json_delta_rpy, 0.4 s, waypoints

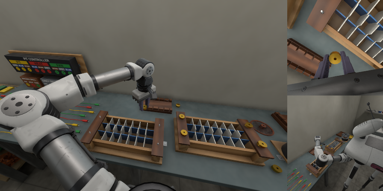R 665 92 995, 0 0 -100, -77 64 0, 29. Base. Camera 254 16 1409, 77 15 -63, 19 -98 0

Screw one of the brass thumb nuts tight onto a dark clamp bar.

{"arm": {"position": {"x": -43.1, "y": 143.5, "z": -3.5}, "rotation": {"roll": 0.4, "pitch": 0.2, "yaw": 24.2}, "grip": 0.00}, "base": {"forward": 0.0, "left": -0.2, "turn_left": 0.0}}
